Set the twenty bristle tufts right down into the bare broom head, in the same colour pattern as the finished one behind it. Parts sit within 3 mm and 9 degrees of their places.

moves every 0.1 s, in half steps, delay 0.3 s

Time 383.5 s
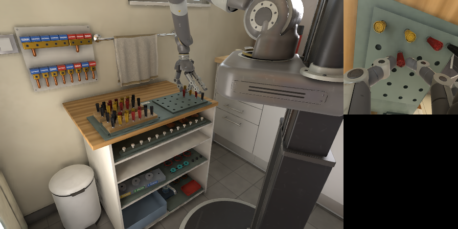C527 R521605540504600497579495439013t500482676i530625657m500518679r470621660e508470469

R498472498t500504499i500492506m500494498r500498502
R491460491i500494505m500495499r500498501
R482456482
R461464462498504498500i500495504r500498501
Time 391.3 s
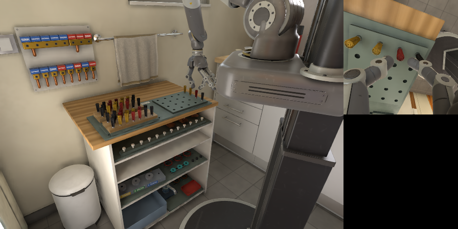C527 R539600537504600497579495439025t500475676i530624657m500523679r470625657e516463472

Rt500503499m500498499
Rt500503499i500498502m500494498r500498502
R500496500i500493505r500494505
R500484500t500503499i500493506r500493506
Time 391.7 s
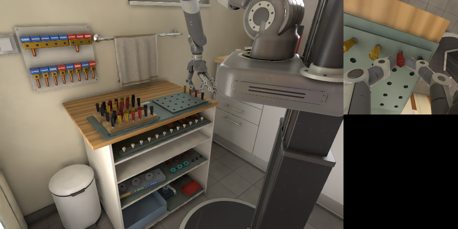C527 R539605537504600497579495439013t500481676i530624657m500517679r470625657e516465473

R500470498i500493506m500494498r500494505
R491460491i500494505r500494505
R476458481
R451466463500504500500i500499501r500498502
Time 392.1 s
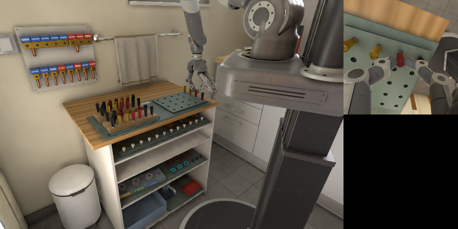C527 R539602537504600497579495439012t500481676i530618662m500516679r470619662e516463472

R429478446500508500500i500499500r500500499
R418490437500510498500i500500499r500502498
R414498436498510498500
R414502436498508500500i500498501
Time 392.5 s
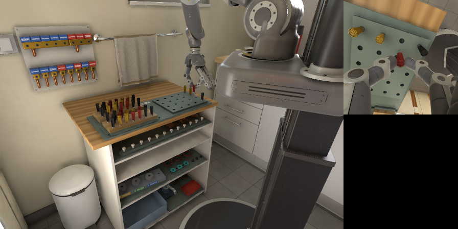C527 R531594531504600497578495437012t500481676i530614666m500516679r470615665e510456462

R416500435500508500500
R416500433500510500500
R414500434498510500500e469496441
R414500436498510500500e471498443
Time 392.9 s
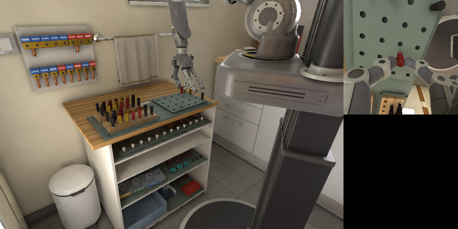C527 R510594515504600497572495431012t500481676i530612667m500516679r470612667e500454448

R414500438500508500500
R414500436500508500500
R414500436500510500500
R416500437500510500500
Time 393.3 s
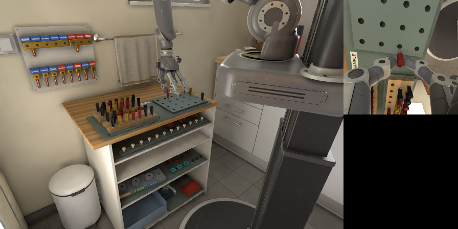C527 R490594501504600496567495426012t500481676i530611667m500516679r470612667e492454434

R418500435498508502500
R416500433498504502500
R416502435
R418506439500500500500
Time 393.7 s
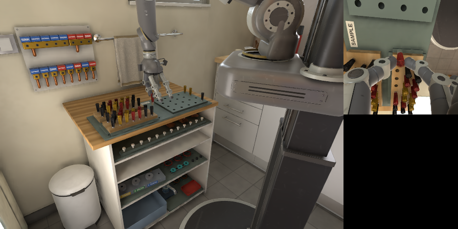C527 R471594486503600496561495421012t500481676i530611667m500516679r470612667e487456420

R429510446
R451516463
R474520481
R489514493
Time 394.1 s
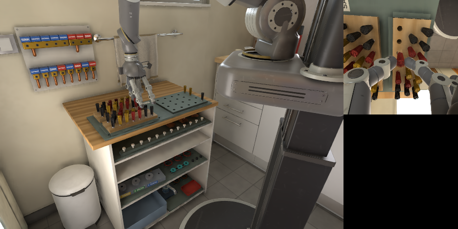C527 R453595473504600496560494421012t500481676i530611667m500516679r470612667e482461409

hold
hold
hold
R500504502
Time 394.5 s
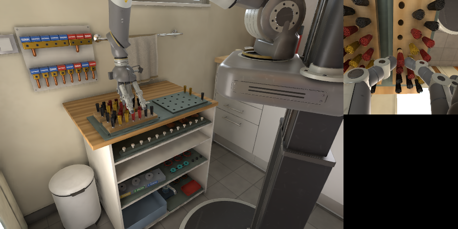C527 R449598470503600496561495421012t500481676i530611667m500516679r470612667e481463407

R500510502
R500512502
R500510502
R500506500
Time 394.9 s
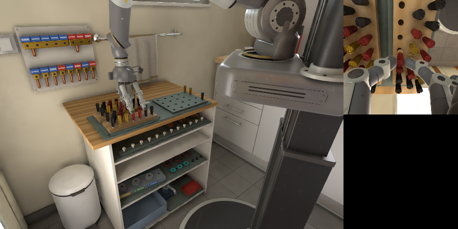C527 R449599470503600496561495421012t500481676i530611667m500516679r470612667e481464408

R500502500
hold
hold
R500506500
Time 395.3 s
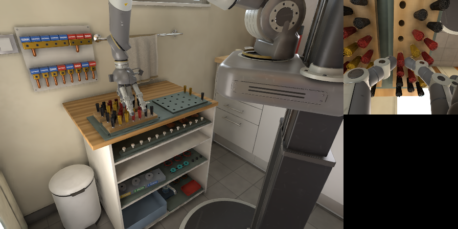C527 R449600470503600496561495421012t500481676i530611667m500516679r470612667e480465408

R500512500t500502499m500496498r500504497
R500510500t500501500m500499500r500501499
R500504500t500499500m500501500r500501500
Rt500498500m500502500
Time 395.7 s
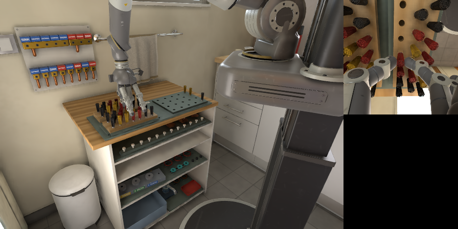C527 R449601470503600496561495421012t500481676i530611667m500516679r470612667e480466408

R500498500t500496500m500503500
R500484502t500495500m500504500r500499500
R504468504i500504497r500503498
R518464516i500509494m500504500r500508494
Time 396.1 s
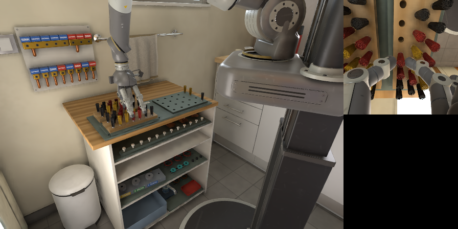C527 R449602470503600496561495421016t500479676i530611667m500518679r470612668e480466408

R536468534i500510493m500503499r500510492
R555482554500496500500i500508494m500501499r500508493
R568492566500494500500i500505496r500506495
R575498572500492500500i500503497r500504497e520484564
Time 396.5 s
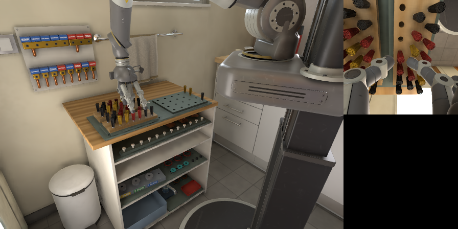C527 R452596473503600496561495421024t500475676i530618663m500523679r470617664e482461410

R577500571500492500500
R577500571500492498500i500501499
R575500572500492498500i500505496
R575500572500492500500i500505496
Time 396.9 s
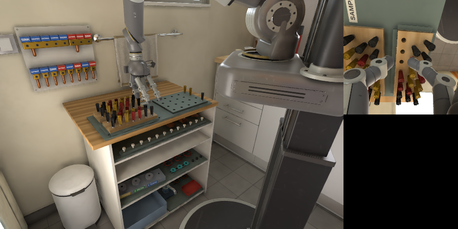C527 R467594488503600496565495424025t500475676i530623659m500523678r470625657e487457423

R577500573500492500500i500502498
R575500572500492500500
R573500572502492500500
R575500572502492500500i500502498r500501499
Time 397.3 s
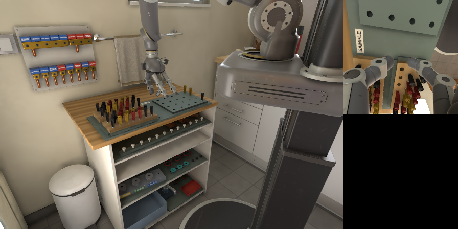C527 R487594506504600496570494429025t500475676i530625657m500523678r470624658e492457437

R577500571500492500500i500503497
R575498572500492500500
R575498572500492500500
R575500572502492500500
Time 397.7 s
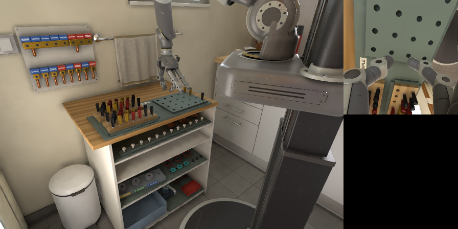C527 R504594522504600496575495434025t500475676i530622659m500523678r470624658e499459451

R575502572502492500500
R570504568
R564508561
R545518541
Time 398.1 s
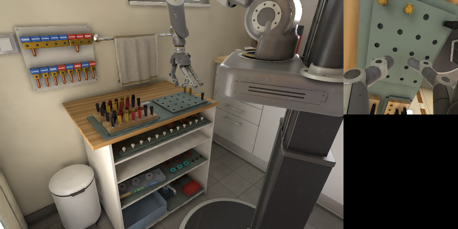C527 R521594538504600496579494439025t500475676i530622659m500523678r470623658e508463465

R525522521
R507514507
R500504502
hold
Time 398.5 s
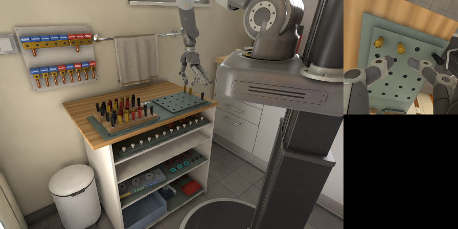C527 R531598547504600496579494439025t500475676i530622659m500523678r470623658e514468473

hold
hold
hold
hold
R500500498
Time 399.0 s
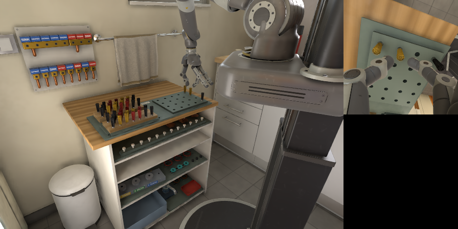C527 R531599548504600497579495439025t500475676i530622659m500523678r470623658e514469473

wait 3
R500512500
R500524500t500505500i500502498m500496500
R500528500t500506500m500495500
R500524500t500506500m500495500
R500514500t500506500i500503497m500495500
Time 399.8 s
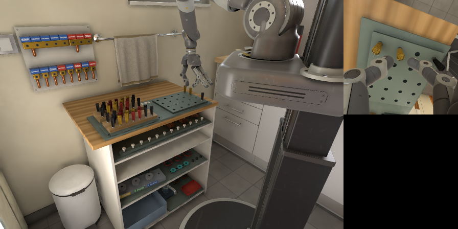C527 R531600547504600497579495439025t500475676i530622659m500523678r470623658e514470474

Rt500506500m500495500
R500500500t500502499m500498499r500501499
R500498498t500502498i500501499m500495497r500498501
R500486498i500499501r500496503
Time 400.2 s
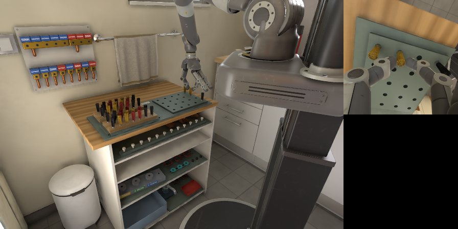C527 R531605547504600497579495439014t500481676i530621660m500518678r470623658e514473475

R498472498t500504499i500498501m500493498r500497503e505478493
R493462493t500505499i500498501m500494499r500499500
R484458484
R464466464500504500500i500494504r500499501
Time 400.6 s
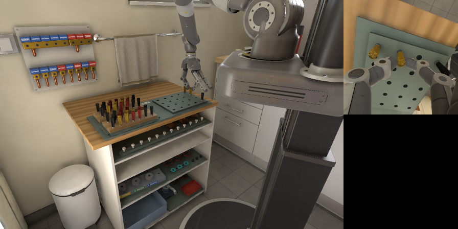C527 R531603547504600497579495439013t500482676i530619662m500517677r470617664e514470474

R443476444500508500500t500504499r500495504
R432488434500510498500
R427496430498510498500i500497502r500499501
R427500428498508500500r500500499
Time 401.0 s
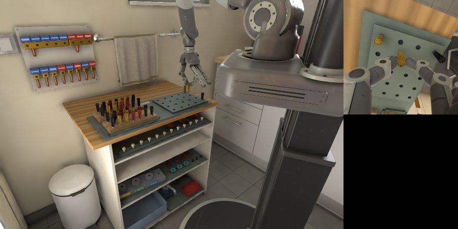C527 R525595541504600497578495437012t500482676i530614665m500518678r470617663e510462466

R427500428500508500500
R427500428500510500500
R427500428498510500500r500498501
R429500430498510500500
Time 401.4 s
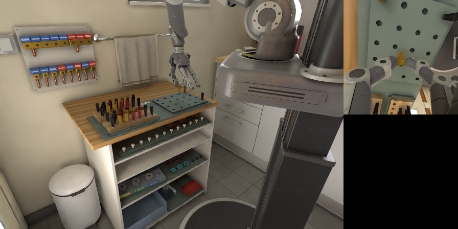C527 R509594526504600497573495432012t500482676i530611667m500518678r470613667e500459452

R427500430498510500500
R427500430500508500500
R427500430500508500500
R427500430498510500500
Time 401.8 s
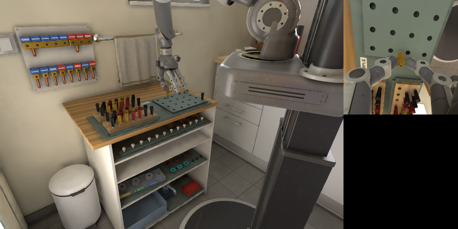C527 R492594510503600496567495426012t500482676i530611667m500518678r470611667e493457439

R427500428498508500500e481500444
R427500428500504500500e483500444
R429502430
R434506433
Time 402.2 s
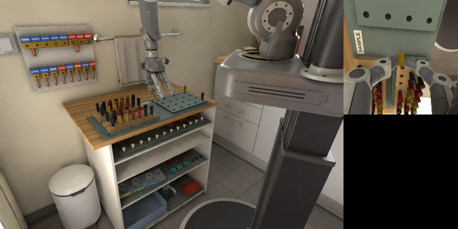C527 R476594494503600496562495421012t500482676i530611668m500518678r470611667e487457425

R441512443
R459516463
R480520480
R493514493
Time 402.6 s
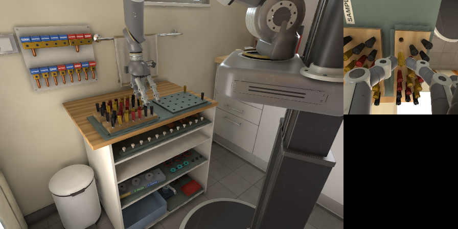C527 R460595479504600496561495421012t500483676i530611668m500518678r470611667e484459413

hold
R500498500
hold
hold
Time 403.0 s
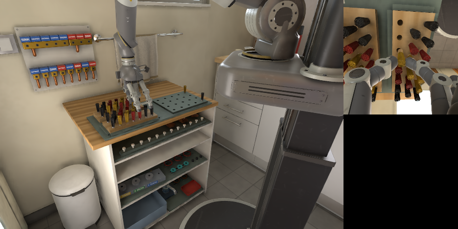C527 R456598475504600496561495421012t500483676i530611668m500518679r470611667e482462411

R498502502
R498506504
R498510502
R498512500
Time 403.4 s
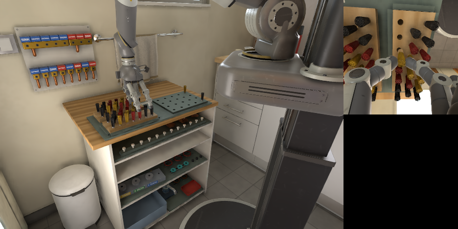C527 R456598475503600496561495421012t500483676i530611668m500518679r470611667e482462411

R500508500
hold
hold
hold
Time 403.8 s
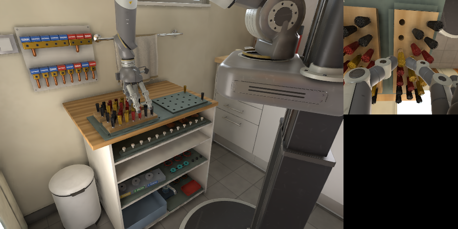C527 R455600475503600496561495421012t500483676i530611668m500518679r470611667e482463412

R500506500
R500512500t500502499m500495498
R500512500t500501500m500498500
Rt500499500m500501500
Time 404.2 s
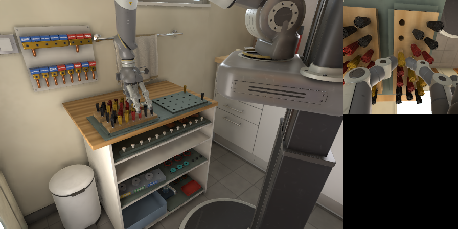C527 R456601475503600496561495421012t500483676i530611668m500518679r470611667e481464412

Rt500498500m500502500
R500496502t500496500m500503500
R500482502t500495500m500504500
R505468505i500503498r500503498
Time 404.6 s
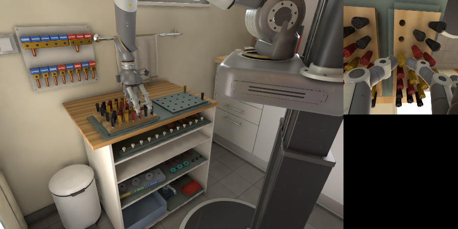C527 R456602475503600496561495421016t500481676i530611668m500520679r470611667e481465413

R521464522t500495499i500508494m500502499r500508494
R537470544i500511492r500510493
R552482566500496500500t500498500i500509493r500509494
R564496579500492500500i500506495r500506495
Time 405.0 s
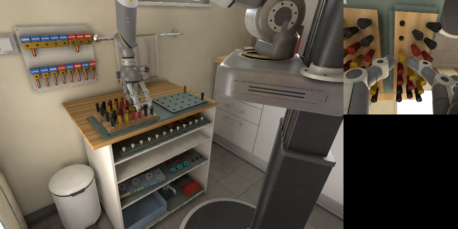C527 R458597478503600496561495421023t500476676i530614665m500523679r470614665e483461413

R568500585500492500500i500504497r500503497
R568500585500492500500r500502498
R568500585500490500500
R568498585500490500500r500501499
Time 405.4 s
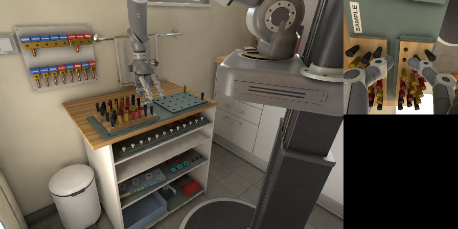C527 R473594496503600496565495424026t500474676i530625657m500523678r470623658e486459426

R568498585500490500500
R568500585500490500500
R570502584502492500500e535510570
R568500585502492500500
